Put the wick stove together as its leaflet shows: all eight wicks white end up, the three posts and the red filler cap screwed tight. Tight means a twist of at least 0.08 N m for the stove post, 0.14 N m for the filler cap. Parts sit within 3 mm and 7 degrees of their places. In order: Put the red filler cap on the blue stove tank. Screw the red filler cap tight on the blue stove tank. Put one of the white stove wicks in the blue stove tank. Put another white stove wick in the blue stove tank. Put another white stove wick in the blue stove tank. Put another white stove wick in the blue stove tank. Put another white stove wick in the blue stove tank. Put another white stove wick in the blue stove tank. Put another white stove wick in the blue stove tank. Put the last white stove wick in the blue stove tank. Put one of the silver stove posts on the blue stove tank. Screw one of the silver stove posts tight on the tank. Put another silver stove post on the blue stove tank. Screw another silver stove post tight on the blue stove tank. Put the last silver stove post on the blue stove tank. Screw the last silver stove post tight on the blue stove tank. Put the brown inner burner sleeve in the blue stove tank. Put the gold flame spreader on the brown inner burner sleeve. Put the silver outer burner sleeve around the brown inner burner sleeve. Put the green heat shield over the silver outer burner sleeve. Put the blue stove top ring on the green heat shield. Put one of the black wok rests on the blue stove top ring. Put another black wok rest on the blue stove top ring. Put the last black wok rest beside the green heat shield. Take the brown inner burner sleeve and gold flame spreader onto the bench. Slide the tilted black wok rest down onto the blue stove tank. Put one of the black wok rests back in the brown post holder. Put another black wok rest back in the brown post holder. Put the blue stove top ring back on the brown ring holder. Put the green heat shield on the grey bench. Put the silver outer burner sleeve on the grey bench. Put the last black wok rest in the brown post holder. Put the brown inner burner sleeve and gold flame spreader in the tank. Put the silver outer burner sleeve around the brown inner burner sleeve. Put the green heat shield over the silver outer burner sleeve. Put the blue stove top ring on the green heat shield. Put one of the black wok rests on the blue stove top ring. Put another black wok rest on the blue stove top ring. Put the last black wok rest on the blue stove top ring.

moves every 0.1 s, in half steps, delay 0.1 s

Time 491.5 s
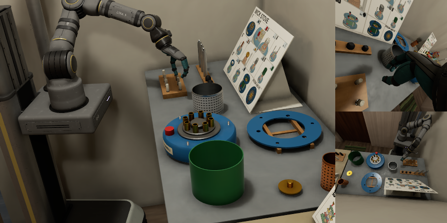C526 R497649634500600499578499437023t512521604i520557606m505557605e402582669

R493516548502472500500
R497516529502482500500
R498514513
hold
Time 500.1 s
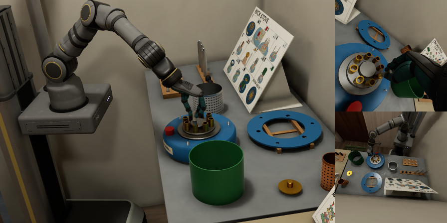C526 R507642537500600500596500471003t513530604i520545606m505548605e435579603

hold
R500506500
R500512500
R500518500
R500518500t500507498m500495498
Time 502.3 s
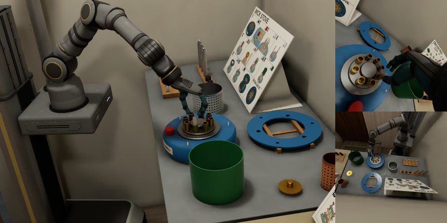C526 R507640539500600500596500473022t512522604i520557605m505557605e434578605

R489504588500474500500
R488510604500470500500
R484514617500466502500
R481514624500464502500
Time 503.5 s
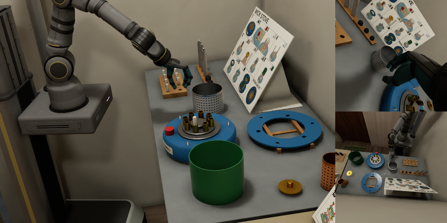C526 R496645598500600499595500531023t512522604i520557605m505557605e410561617

R467514623502464502500
R467514623502464500500
R466512619500466500500
R466512610500470500500
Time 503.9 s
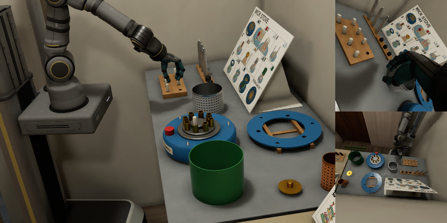C526 R490647620500600500586500551023t512522604i520557605m505557605e404560619

R471512593500474502500
R476514578502478502500
R484518552502484502500
R490520531
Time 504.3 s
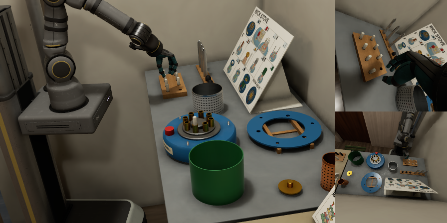C526 R485649638500600500576500565023t512522604i520557605m505557605e402559620

R496516513500496500500
R499510506
R500504502500498500500
hold
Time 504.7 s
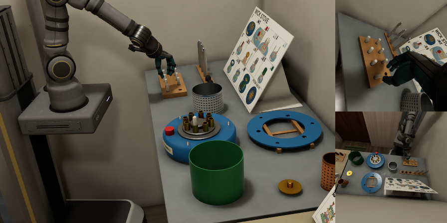C526 R484652643500600500573500568023t512522604i520557605m505557605e403560621

hold
hold
hold
R500510500
R500520500
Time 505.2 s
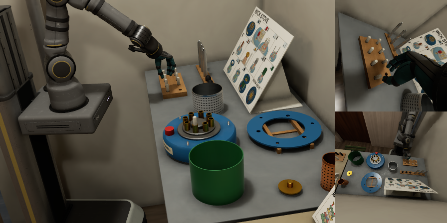C526 R484653643500600500573500568023t512522604i520557605m505557605e403560621

R500534500
R502540498
R502542498e530508517
R502538498t500502500i500497500m500497500
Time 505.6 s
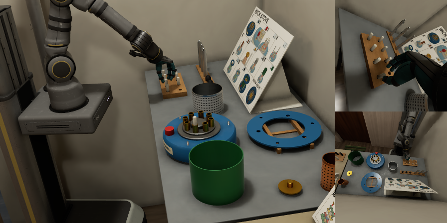C526 R484659643500600500573500568023t512522604i520557605m505557605e407560622

R500532500t500505500i500495500m500495500
R500524498i500495500m500495500
Ri500494500m500494500
Rt500503501i500494500m500494500
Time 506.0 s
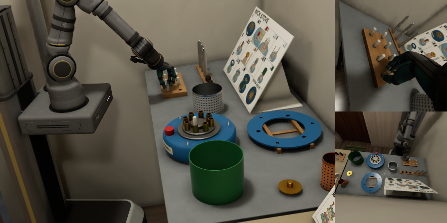C526 R484664643500600500573500568014t512526604i520553605m505552605e411562624

Rt500503501i500494500m500494500
R502500500t500504500i499494500m500494500
Rt500502500i499494500m500498500
Rt500505498i499498499m500498498
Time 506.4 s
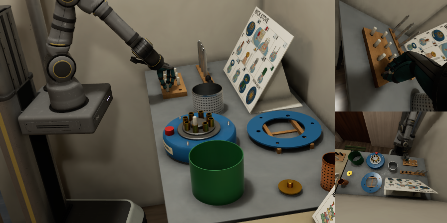C526 R484664643500600500573500568006t513528605i520546606m506547606e411562625

Rt501509497i499498498m500496497
R500500498t501510497i499498498
hold
R500496498i500497498
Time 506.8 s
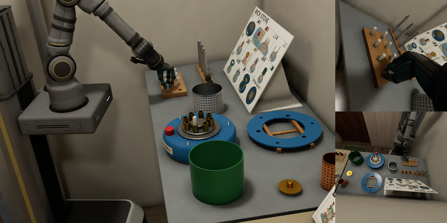C526 R484664643500600500573500568005t513529604i520546606m506547605e412562625

R500484500
R500468500t500508498m499495498
R502448498
R503438493500502500500
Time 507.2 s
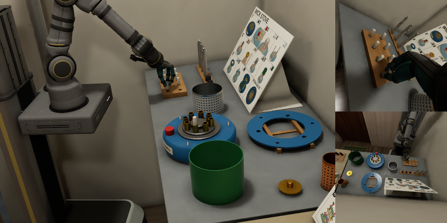C526 R484661643500600500573500568004t513529605i520545605m506547605e410561624

R510442478500506500500
R517456460500510500500
R528470435500514500500
R537478415500518500500
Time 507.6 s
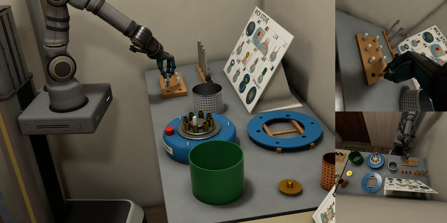C526 R485652639500600500576500565004t513530605i520545605m505547605e404560621

R543480398500522500500
R547478387500526500500
R548476379500528500500t501508497m500494497
R547476377500530500500t501510497
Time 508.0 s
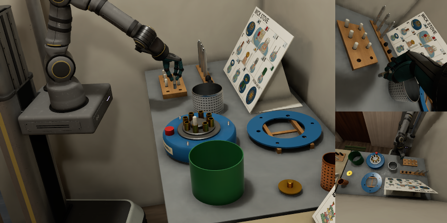C526 R493648621500600500584500554004t513530605i520545605m505547605e407560620

R547476375500530500500i498496499m499493497
R545476375500530500500
R543474374500530498500
R540474372500530498500m500494497
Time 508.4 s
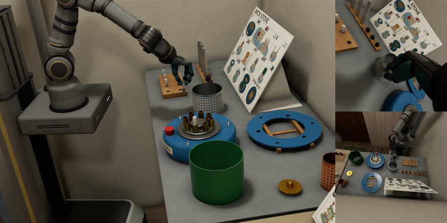C526 R501644599500600501592500538003t513530604i520546605m505547605e414563619

R538474372500530498500e554528483
R535474375498530500500
R532476382498528500500
R528478391498526500500t500510496
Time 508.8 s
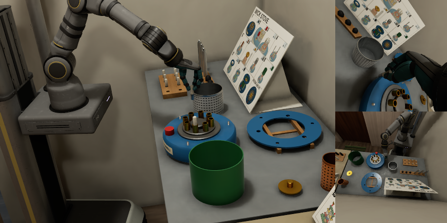C526 R508639577500600501598500521004t513530605i519546605m505547605e424568615

R522484406500522498500
R518488423500518498500
R512500445500514498500
R508508466
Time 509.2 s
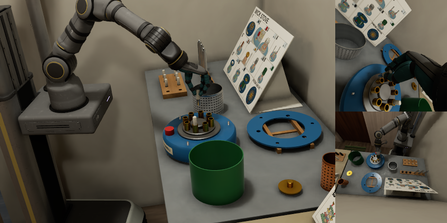C526 R512636561500600500600500508003t513530604i519546605m505547605e431573610

R505512483t499507498i500497498m500496498
R502508491500502500500
Ri500497499
Rt499507498
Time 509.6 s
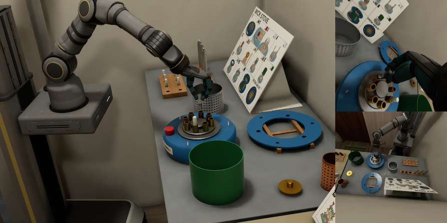C526 R512638557500600500600500505004t512529604i520545605m505547605e433575608

R500500500
hold
hold
R500502498
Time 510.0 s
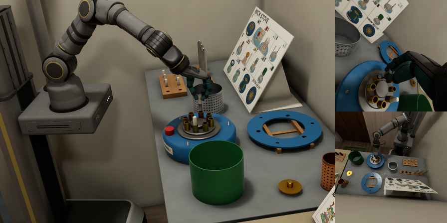C526 R512638557500600500600500505004t512529604i520545605m505547605e433576608

R499504494
R501508494
R501512496
R500514500
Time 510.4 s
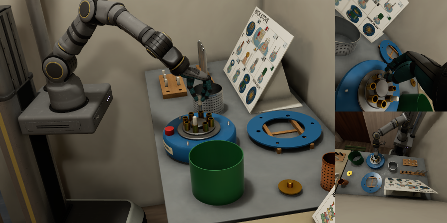C526 R512639556500600501600500505004t512529604i520545605m505547605e433576607

R500514500
R500512500
R500512498
hold
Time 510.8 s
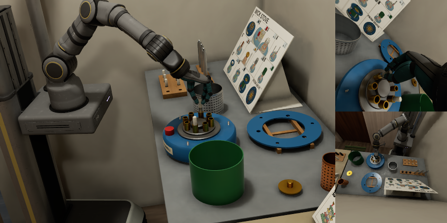C526 R513642556500600501600500505004t512529604i520545605m505547605e434576607

hold
hold
R500504500
R500512500
R500518502
